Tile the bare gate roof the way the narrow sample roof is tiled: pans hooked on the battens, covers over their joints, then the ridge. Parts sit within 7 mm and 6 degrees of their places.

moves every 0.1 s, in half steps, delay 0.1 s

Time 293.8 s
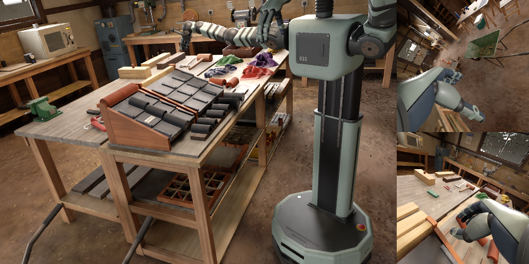C527 R460597736454586520525491596024t513521604i517557605m504557605r490558602e536577661 L544545466500600500578499563081t513510603i518411604m503411605r489410602e629506488

hold
R506496498500500506500
R508498500498500514500
R508500500497502526500
R508498500497502540500
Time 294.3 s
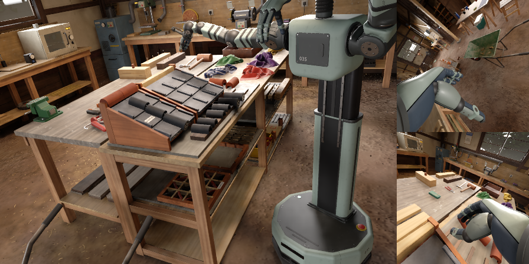C527 R460597736448583519526494596024t513521604i517557605m504557605r490558602e537579661 L544545465500600501578499563081t513510603i518411604m503411605r489410602e629506488

R512500500495504550500
R518500499494504556500t500498500i500502500m500502500r500501500
R520498495496506558500t500495500i500505500m500505500r500505500 L504498498
R520498493496506560500t500492500i500509500m500509500r500508500
R518498493496506560500t500490500i500510500m500511500r500511500
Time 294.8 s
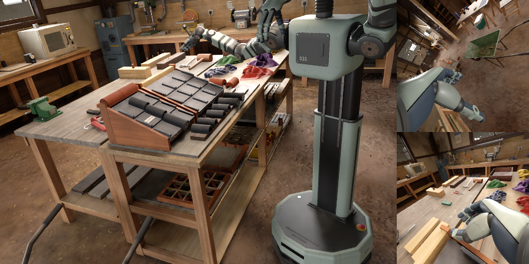C527 R462596736416551519529512595030t513518604i517560606m504561605r490561602e548598662 L544545465500600500578499563081t513510603i518411604m503411605r489410602e629506488

R520498493498506560500t500488500i500511500m500511500r500511500
R520498491498506562500t500488500i500511500m500511500r500511500
R522496491498508562500t500490500i500509500m500509500r500509500
R522496491498508560500
R522496489500506560500
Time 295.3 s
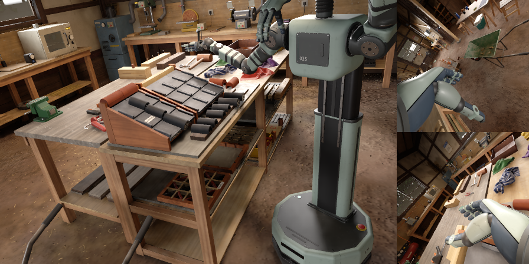C527 R466594734403499524523529593061t513502605i518576606m504577605r490577602e554617654 L544545465500600500578499563081t513510603i518411604m503411605r489410602e629506488

R524496489502506560500i500501500
R526496487500508560500
R526498485500508560500
R527498483502508562500
R529500481502506562500
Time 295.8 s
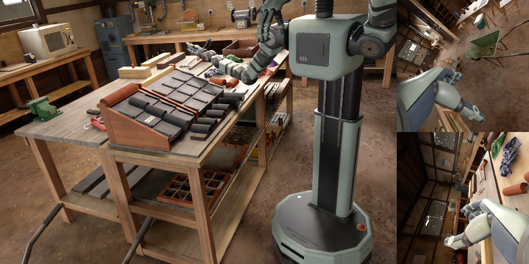C527 R473592730420448530509538592065t513500605i518578606m504578605r490578602e551627641 L544545465500600500578499563081t513510603i518411604m503411605r489410602e629506488

R531500477502506560500
R533502473502506560500
R533502471502504562500
R533504469500504562500
R533504465500504562500
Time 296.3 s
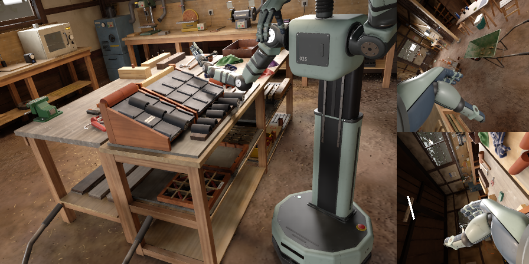C527 R482592724463413532491538592065t513500605i518578606m504578605r490578602e542630628 L544545465500600500578499563081t513510603i518411604m503411605r489410602e629506488

R531506463500504562500
R531506463500504562500
R533506463500504562500
R533508463500504562500
R533510465500504562500
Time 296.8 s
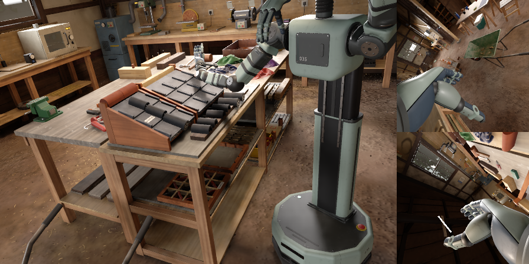C527 R492594714517407533475529592065t513500605i518578606m504578605r490578602e530625616 L544545465500600500578499563081t513510603i518411604m503411605r489410602e629506488

R531512463500504562500
R531512465500504560500
R531516465500506560500
R531516465500506562500
R529518467500506562500
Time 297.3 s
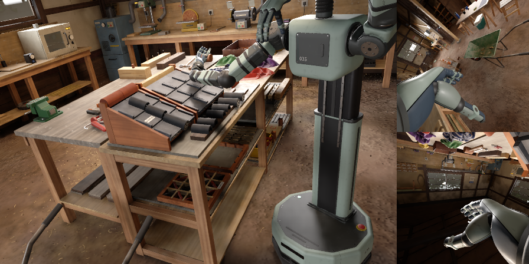C527 R501599705566432532467512594065t513500605i518578606m504578605r490578602e519615607 L544545465500600500578499563081t513510603i518411604m503411605r489410602e629506488

R529522467502508562500
R527524469502510562500
R527526469500510560500
R525528469500510560500
R523532469502512560500
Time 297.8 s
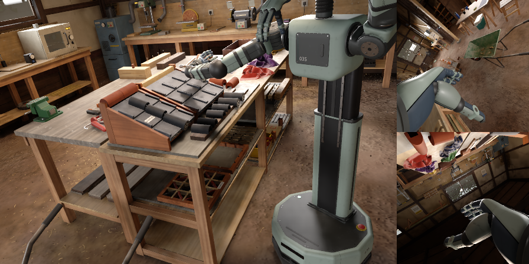C527 R509607696594479526472493596065t513500605i518578606m504578605r490578602e511600599 L544545465500600500578499563081t513510603i518411604m503411605r489410602e630506488

R525534469504514560500
R525538469504514560500
R523542469504514560500
R523546471504514558500e492428496
R523548471504516558500e496430500
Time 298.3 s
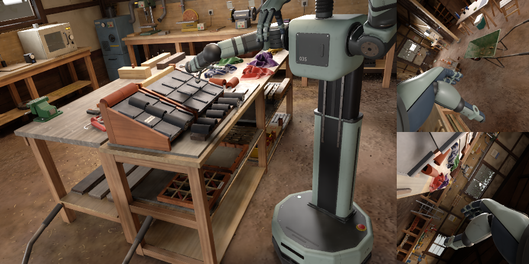C527 R514620687593533514492480598065t513500605i518578606m504578605r490578602e506580596 L544545465500600500578499563081t513510603i518411604m503411605r489410602e630506488

R525554469504516560500
R525558469506514560500
R523560471508514560500
R523562471506514560500
R523562473504512560500
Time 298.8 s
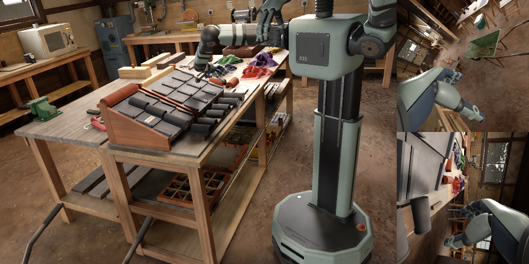C527 R519637679564577506518478596065t513500605i518578606m504578605r490578602e506561598 L544545465500600500578499563081t513510603i518411604m503411605r489410602e630506488

R523558473504512560500
R521554475504512560500
R519550477502514558500
R517540480501514550500
R515530482499512542500
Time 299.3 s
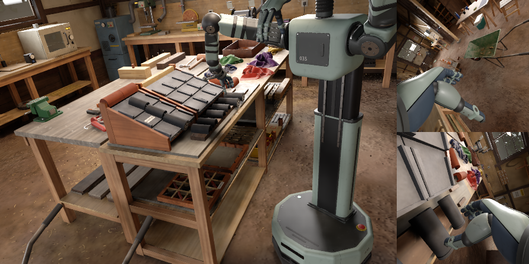C527 R522653672516599504538491592065t513500605i518578606m504578605r490578602e509549607 L544545465500600501578499563081t513510603i518411604m503411605r489410602e630506488

R510518488499508532500
R508510494499506520500
R506504498
hold
R502498500500500502500
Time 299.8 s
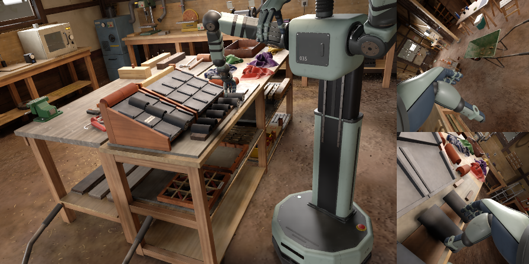C527 R524657670496600502544500590065t513500605i518578606m504578605r490578602e510548613 L544545465500600500578499563081t513510603i518411604m503411605r489410602e629506488

hold
hold
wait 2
R502500500
R502500502
R502500502
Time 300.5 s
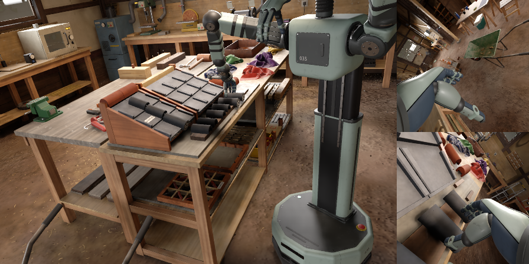C527 R523657670495600502544500590065t513500605i518578606m504578605r490578602e510548613 L544545465500600500578499563081t513510603i518411604m503411605r489410602e629506488

hold
hold
hold
R500508498
R496520498500500498500
R496532498
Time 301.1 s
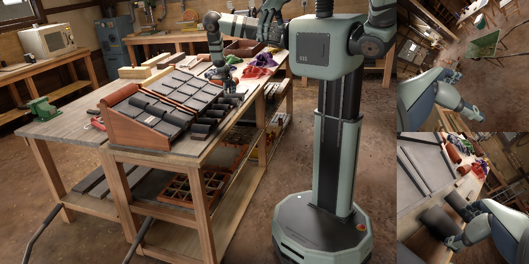C527 R523659670495600502544500590065t513500605i518578606m504578605r490578602e510549613 L544545465500600500578499563081t513510603i518411604m503411605r489410602e629506488

R498538498
R502536498
R502530500
R502520500
R504512500
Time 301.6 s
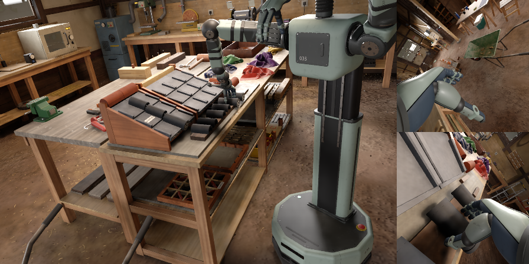C527 R522668670496600502544500590065t513500605i518578606m504578605r490578602e508557615 L544545465500600500578499563081t513510603i518411604m503411605r489410602e629506488

R502506500
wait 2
Rt500502500m500498500r500498500
Rt500505500i500497500m500495500r500495500
Rr500494500
Rt500505500i500497500m500495500r500495500
